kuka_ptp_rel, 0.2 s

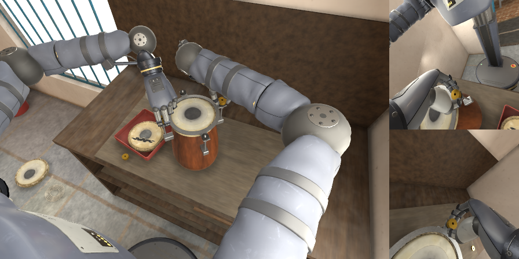R joints 94 14 -96 83 60 -99 110, 613 -64 294, 0 1 -100, 73 -68 0, 19, tips 14 29 124, 23 63 126, 6 62 125, -10 43 56, -22 42 51. L joints 86 33 -85 89 123 -85 -78, 466 79 295, 0 -1 -100, 68 74 0, 19, tips 17 -29 124, 23 -63 125, 6 -63 126, -10 -42 56, -22 -42 51. Torso joints 751. Base. Camera 143 -209 789, 53 29 -80, 43 -90 -4

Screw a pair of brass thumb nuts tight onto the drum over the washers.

R: PTP_REL {A1 0.09, A2 0.72, A3 -0.11, A4 1.11, A5 -0.51, A6 1.17, A7 -1.72}
R: GRIP(5.7)
R: SET_thumb({thumb_x -3.1, thumb_y -15.0, thumb_z 4.5})
R: SET_index({index_x 1.2, index_y 7.9, index_z 2.5})
R: SET_middle({middle_x 0.1, middle_y 6.3, middle_z 2.5})
L: PTP_REL {A1 -0.08, A2 0.68, A3 0.02, A4 0.86, A5 -0.38, A6 1.40, A7 1.98}
L: GRIP(5.8)
L: SET_thumb({thumb_x 1.8, thumb_y 13.1, thumb_z 4.0})
L: SET_index({index_x 1.0, index_y -7.9, index_z 2.5})
L: SET_middle({middle_x 0.1, middle_y -8.3, middle_z 3.6})
